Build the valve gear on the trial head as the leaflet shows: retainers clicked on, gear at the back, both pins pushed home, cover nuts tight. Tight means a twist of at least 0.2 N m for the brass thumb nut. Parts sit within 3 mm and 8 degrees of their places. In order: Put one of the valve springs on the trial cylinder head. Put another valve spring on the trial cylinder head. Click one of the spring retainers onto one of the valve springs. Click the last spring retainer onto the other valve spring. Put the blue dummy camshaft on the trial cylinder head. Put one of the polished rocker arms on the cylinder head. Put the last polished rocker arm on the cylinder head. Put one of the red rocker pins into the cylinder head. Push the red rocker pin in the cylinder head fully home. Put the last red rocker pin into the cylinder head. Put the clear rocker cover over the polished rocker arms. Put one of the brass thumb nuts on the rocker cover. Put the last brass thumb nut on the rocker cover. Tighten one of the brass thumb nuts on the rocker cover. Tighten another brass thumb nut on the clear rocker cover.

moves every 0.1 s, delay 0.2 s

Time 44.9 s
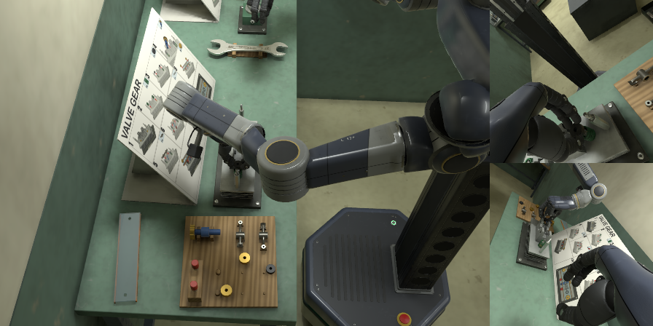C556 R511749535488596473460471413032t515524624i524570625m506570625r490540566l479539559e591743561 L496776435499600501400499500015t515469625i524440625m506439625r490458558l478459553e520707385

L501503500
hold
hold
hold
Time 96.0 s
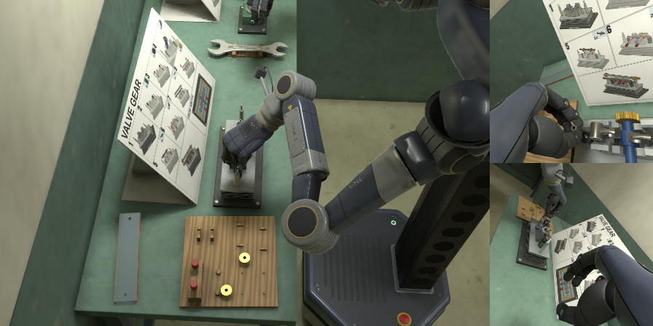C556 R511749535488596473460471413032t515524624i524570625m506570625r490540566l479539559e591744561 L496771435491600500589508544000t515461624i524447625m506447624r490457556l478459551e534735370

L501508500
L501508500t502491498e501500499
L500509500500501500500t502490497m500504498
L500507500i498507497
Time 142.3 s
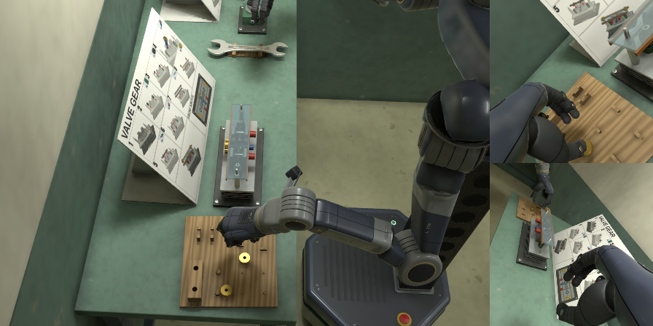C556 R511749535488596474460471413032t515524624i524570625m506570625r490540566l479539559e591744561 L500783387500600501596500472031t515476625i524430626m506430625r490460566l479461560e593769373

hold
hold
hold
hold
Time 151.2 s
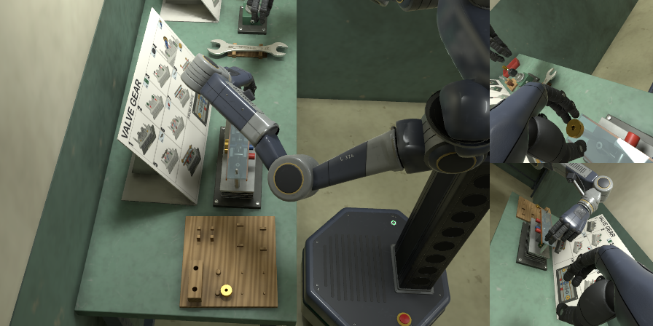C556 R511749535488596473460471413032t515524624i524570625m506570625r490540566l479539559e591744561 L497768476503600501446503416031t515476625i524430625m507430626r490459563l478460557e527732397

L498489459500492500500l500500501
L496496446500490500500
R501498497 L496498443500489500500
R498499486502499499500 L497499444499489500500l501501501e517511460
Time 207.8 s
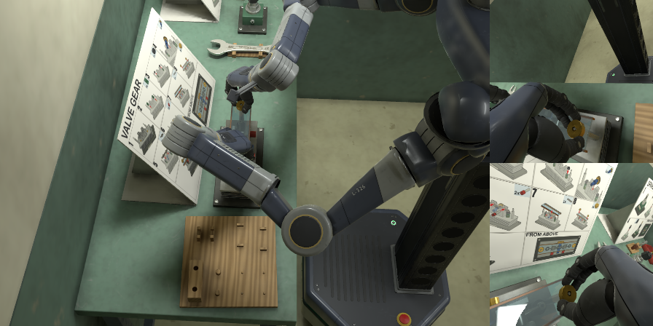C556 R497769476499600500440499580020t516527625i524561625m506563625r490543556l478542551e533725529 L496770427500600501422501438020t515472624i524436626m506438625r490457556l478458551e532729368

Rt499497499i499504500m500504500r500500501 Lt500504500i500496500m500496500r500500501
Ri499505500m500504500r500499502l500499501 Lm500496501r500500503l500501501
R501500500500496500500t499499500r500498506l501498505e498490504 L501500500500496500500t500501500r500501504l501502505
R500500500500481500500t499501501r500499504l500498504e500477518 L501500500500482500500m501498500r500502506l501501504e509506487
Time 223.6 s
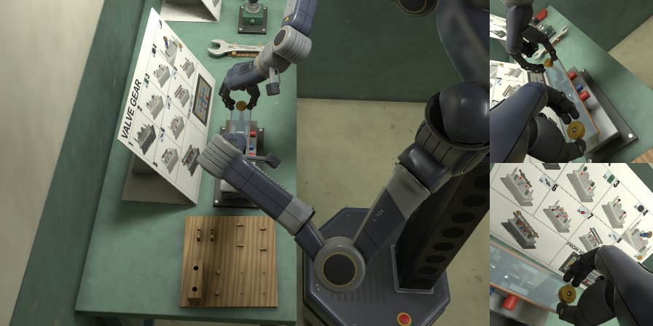C556 R497770476500600501400500503029t515525624i524569625m506569625r490540566l479539559e539701548 L496770427500600499501499400029t515475624i523431626m506431625r490460566l479461560e546739355

R500499500499465501500e511465507 L500499500500466500500
R500499499499469500500 L500500500500469500500
R500499499499472500500 L501500500500471500500
R499498500499475501500 L501500500500475500500
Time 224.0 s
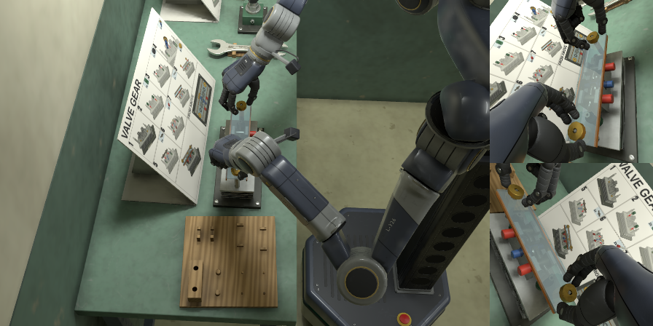C556 R498770476500600501421501439029t515525624i524569625m506569625r490540566l479539559e549687557 L495770428500600500563500423030t515476624i523431626m506431625r490460566l479461560e559748353

R499498501500477501500e503515505 L501500500500477500500
R500499500500477500500e505538510 L501500500500477500500
R502499499500476500500i500496500m500497500e506551509 L501500501499477499500t501497500i500504500m500504500
R501499500500469500500i500495500m500495500e504560502 L501500500499470499500t501496499i500502499m500502499
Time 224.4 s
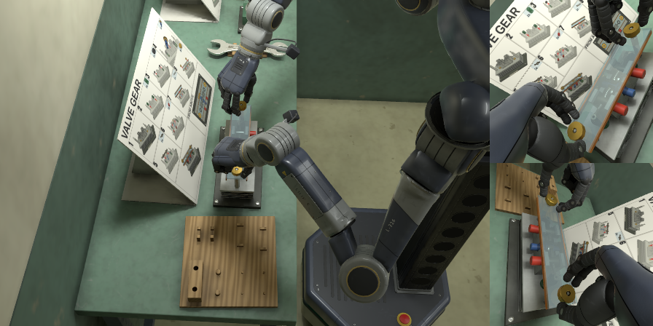C556 R497769476499600501444500417029t515525624i524569625m506569625r490540566l479539559e550686558 L495770427499600501585501448030t515476624i523431626m506431625r490460566l479461560e560752356

R501499500500461500500e495556490 L501500500500462500500t502483496i499508498m500507497r500500498l500500498
R502500499499467500500t501511498i499496499m500497499r500500499 L501499500500467500500t503469489i498514495m499513494r500500497l501500497
Rt502524493i499490497m500492497r500500497l500500498 L500499500500486500500t506460481i498519493m499517492
R500500500501507501500t503532488i498487495m499488494 L499499500500507501500i498516494r500500497l501499497e500496493
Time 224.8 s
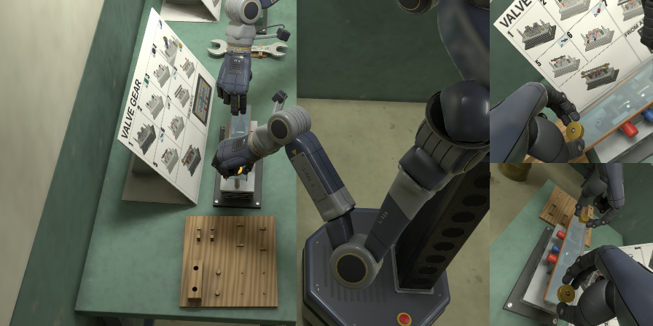C556 R498769476500600500490500400025t515525624i524564625m506565625r490540566l479539559e551710559 L496770428500600501600500493021t513472624i523437624m506436624r490460565l478461559e557754363

R500499499501527501500t502529490m499490496r500500497l501500497 L500499499500526501500t509462483i498515495m500516494r500500497
R500499498500537500500t503526491i498488496r500500497 L499499500500537500500t508467486i498513496m500514495l500500498
R499499499500538500500t504522493i499491497m500492497r500500497l501500498e509486509 L499499501500539500500t505472489i498512496m500511496r500500497l500500498
R499500499500537500500t507519494i499494498m500493497r500500497l500500498e507504504 L500499502501538500500t500479492i499509497m499506497l500500498
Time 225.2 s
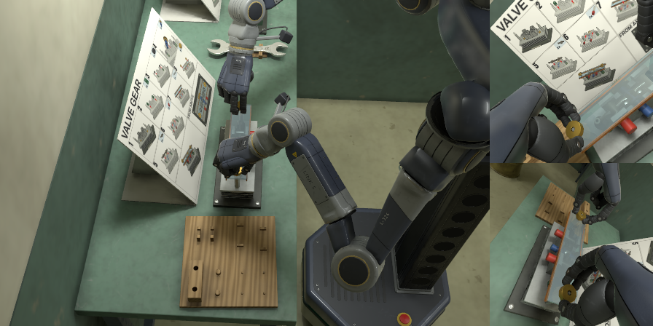C556 R498769476500600500464500407018t512529624i524561624m505563624r490540562l479539556e553709561 L496770427500600500595500468018t517470624i523437625m506438624r490460561l479460555e559753359

R499500500500537501500t509516496i499496499m500495499r500500497l500500498e508527500 L501499503501538500500t494485495i499506498m500501499r500499497l500499498
R500499500500538501500t511515496i498497499m500495498l500500498e503533494 L502499503501539501500t491487496m500499500l500499498
R499499501500539501500t513527491i497491497m500488496r500501499l500501498 L501499502501540501500t491476491i498512496m501507498r499499499
R500499499500539501500t514536484i496482493m500484493r500501499 L499499500501539500500t495463482i498516493m500516492r499498499
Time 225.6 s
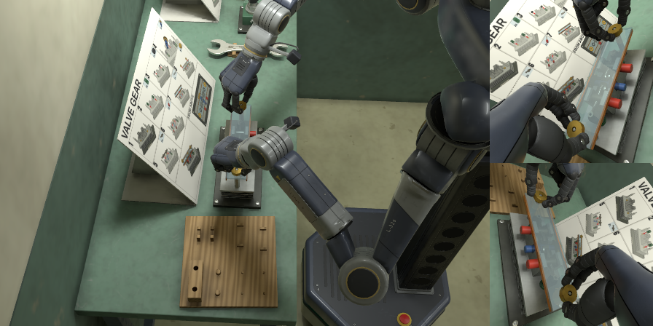C556 R498770476500600500420500440018t509530623i524563625m506563624r490540559l479540554e556717561 L496770428500600500563499422017t522470623i523438624m505437624r491459557l479459552e558747353

R500499498500539500500t515536483i496480492m499484492l500501499 L497498498501539501500t495462481i498513494m499518491
R501499496500539500500t515535483i497477491m499486493r499501499l500501499e477515475 L496498498501540501500t493463481i498514495m499519491l500499499
R501499496500539500500t518532486i497478492m499489495r499501499e473510470 L494497497501539501500t497468483i499512496r500499499
R501498493500538500500t511525490i498482494m500496499l500501499 L494498495501538501500t495484491m501513494
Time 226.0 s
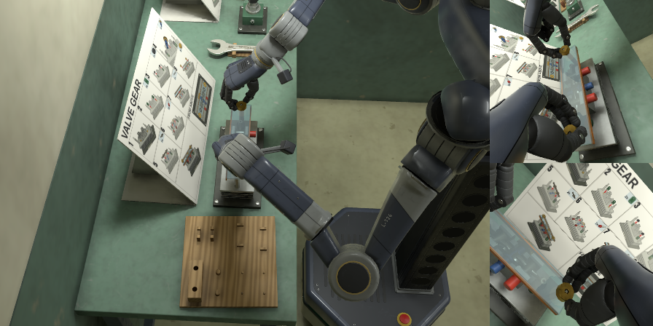C556 R497770478500600500400500496005t507538621i523563625m505553620r490541558l479541552e550725553 L498770429501600499507499400000t526449617i521446621m504443622r490457557l478459551e550741353

R501498492501538500500t510519493i497484495m500499501r500501499 L495498494502538501500t493488494i499510497m501510496
R502499490500538500500t509512496i499489497m500500501r500501499e477511460 L497498494502539501500t491494498i498509498m501506499
R503499491500538500500t508503500i499493499m500499501r500501499e479506462 L497497493501539501500t489501502i499506499m500501501
R503499491500536500500t509500502i499495499r500501499e476489469 L497497493501537501500t490505504i500507499
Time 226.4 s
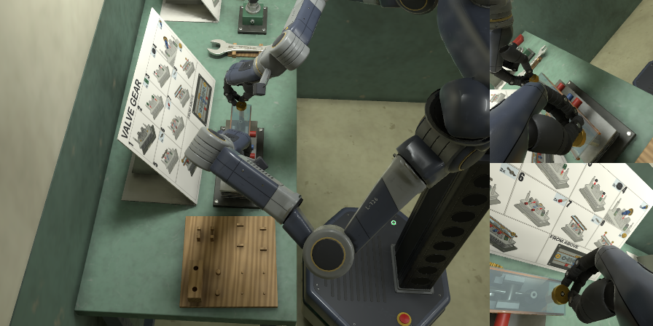C556 R497769479500600500415500553000t507546619i524557624m506556622r490542556l478542551e541730538 L497770430501600500450500413000t528447616i523442624m506449621r490457556l478458551e538733361

R502499491500524500500t509494503i499499499m501500500r500500501l501499501e480480482 L496498493501525501500t490510505i500505499m500496502r500501501l500501501
R501499491501510500500t507484505i500506500m501505501r500497503l501498504e488485489 L495498493500511501500t490521506i500498499m501489502r500502504l501502505
R500499490500503500500t506477506i501511501m500509501r500497507l500499505e495494495 Lt489529507i500493499m501484503r500502508
Rt505474507i500511501r500499508l500499504 Lt488532508i500493500m501487502r500501505l501502507
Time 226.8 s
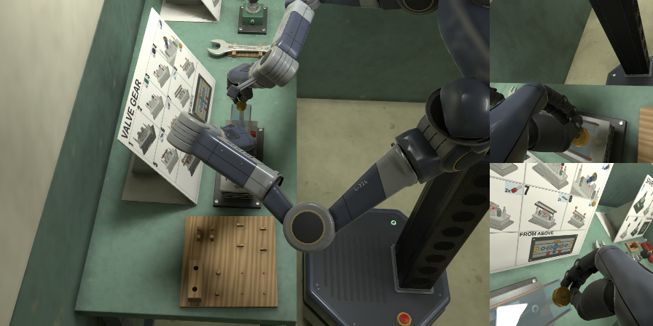C556 R498770479499600500441499581000t507550618i524558625m507561625r490541558l479541552e534725530 L498770429500600500422500438000t526446617i523438626m506444623r490458557l478459552e532728367

Rt507468507m500505500 Lt487537509l500501504
Rt508464507r500501503l500500502 Lt485543509r500500502
Rt510461507l500500502 Lt483547508l500500501
R501499488t512457507r500500501 Lt481552507r500500502
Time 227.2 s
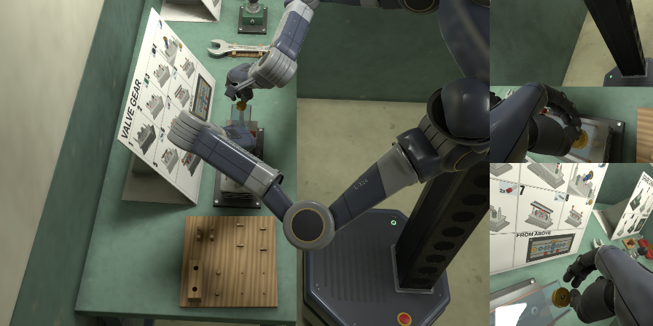C556 R497769480499600500442499581007t507547617i524569626m506569625r490540565l478540557e534725530 L499770429501600499421500439002t524449616i523432626m507432625r490459563l478461559e532728367

Rt515454506 Lt480553506r500500502
Rt517451505l500500501 Lt479552505
R500500483499488500500t519451504e497488504 L487501492501490501500t478551504
R500501481499467499500t516452504e502475522 L486501492501469502500
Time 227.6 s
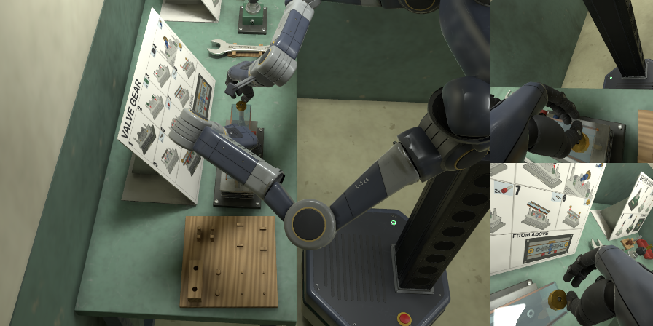C556 R497769481499600501443498582012t511541619i524569626m506569625r490540566l478540558e534725530 L500769430501600499421500439007t523453618i523432626m507432625r490459566l478461559e532728367

R501502480499452499500t516453503l501499501e513477536 L486501492501453502500t479550504
R503503480499447498500t515454502e523487540 L486502491501448502500t478550503
R500502489500448500500t504503501i500494500m500492500 L486502489500448502500t487523506i500506500m500505500
R498500498500449500500t492508500m500490500 L486502489499447502500t492516506e533517478
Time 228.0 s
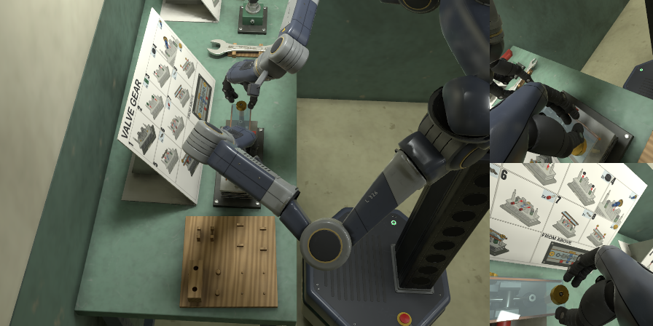C556 R498769477500600500406500533055t524499624i524569626m506569625r490540566l479539560e538716543 L499769430502600500469501405009t521456619i523432626m507432625r490459566l478461559e542736357

R499500500500459501500t491509500i500494500m500495500 L488501491500458502500t493514505i500506500m500506500e526512484
R500500499500480501500t496503499i500494500m500502500 L492502493501480501500t490511504i500505499m500506499
R501499498500496500500t498511499 L494503493500496501500t489508502m500503499
R501500498500502500500t499514500i500499500m500503500 L495503493500502501500t490496499i499508497m499507497r500500498l501500499
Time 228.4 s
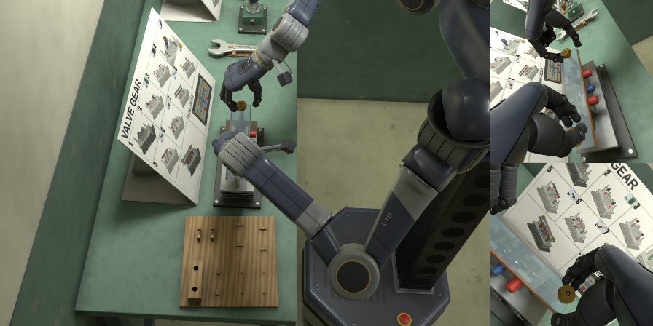C556 R497769476499600500402499478038t516510625i524563626m506563626r490540566l479539560e548711556 L497769429501600501525500403004t527458621i523439626m507439625r490459566l478461559e553742351

R501500498500505500500t500515500i500500499 L495502494500506501500t492486494i498512496m499511495r500500497l501500497
R500500499500510500500t500514500 L495502495500511501500t492482491i498513495m499514493
R500500500500515500500t500504499i499495499m500497499 L495501496500514501500t492484492m499513494r500500497l501500497
R500499500500516500500t501512496i498488497m499491497r500500498l500500498 L495501496500516501500t491487495i499509497m499511495r500500497
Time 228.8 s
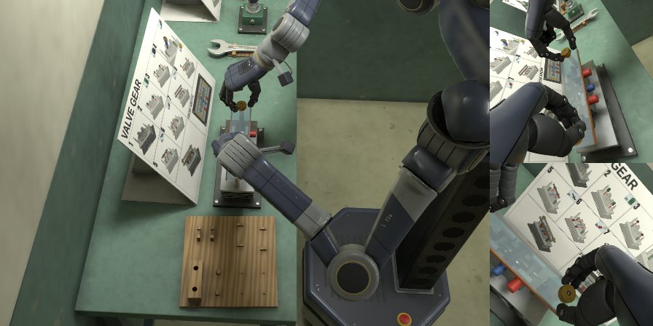C556 R497769476499600500401499487022t515527625i524563626m507566626r490540566l479539560e547712555 L497769429501600500516500401000t527454620i523445624m506441624r490459563l479461557e551741352

R499500499500516500500t503522492i497483495m499487495r500500497e489504488 L495500495500516501500t491490496i499508497l501499498
R500500500500516500500t504526490i497482493m499487494r500500497l501500497 L496500496500516501500t490493498i499508498m500508497r500500497l500500498
R501499501501516500500t506530488i497482493m500487494r500500497 L496500496500516501500t489499500i499506498m500506498l500500498
R501500501501516500500t508533485i496480491m499484492r500500497l501501497 L496500496500516501500t488503502i499505499m500504499r500499497l500500498
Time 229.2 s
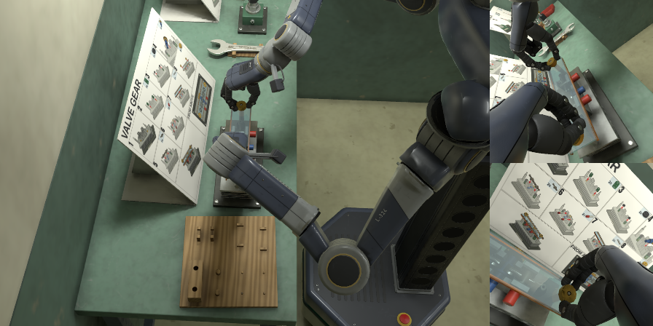C556 R497769476499600499401499511018t512528624i524560626m506563625r490540564l479539558e543715550 L497769429501600500491500400000t529451619i524444625m506443624r490459560l479460554e547738354

R500500501500517500500t510537483i495479491m499482491r500500497 L496500496500515501500t487506503i499503499m500502500l500499498
R500499501500517499500t511538481i494478490m499480490r500500497l500500498e489502485 L496500495500515501500t487509504i499503499m501501500
R500499501501517499500t513537482r500500497l500500498 L495500495501516501500t487511504i499503499m501500500r499499499l500499500e488489506
R500499501501516500500t514535483m499481491l500500498 L495500496501516501500r499499501l500499501e487488507
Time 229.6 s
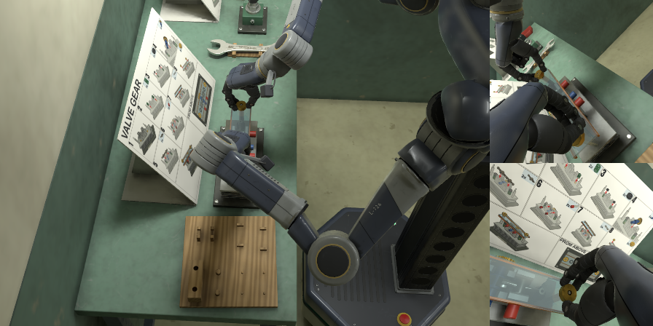C556 R498769476499600499406500535015t509531623i527559625m506563625r490540560l479540554e539718544 L498769429501600500468500405000t528450619i524442625m506443624r490459557l479460552e542735357

R500499501501516500500t515532485i492481491m499482492r500501498l500501498 L494500496500516501500t487513505i500503499r500500502l500500502
R500499501500517499500t516530487m499484492 L494500496500516501500i500501500m500499501r500501503l500501503
R500499502500514499500t508517495i495489496m500490496 L494500496500513502500t491515506m500498501r500500502l500500502
Rt499502500i499499500m499498499r500499501l500499501 Lt490521507i500497500m500494501r500501503l501501503
